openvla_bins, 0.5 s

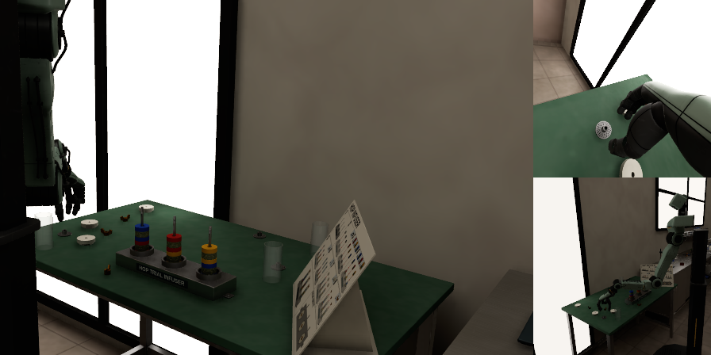R -670 119 1900, -6 97 23, 14 -22 97, 55, tips 19 19 149, 31 93 150, 8 93 150, -13 48 79. Base. Camera 660, 5 -97 -23

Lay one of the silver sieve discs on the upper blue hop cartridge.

119 145 138 127 126 125 123 128 128 128 128 128 128 128 128 128 128 128 128 128 128 128
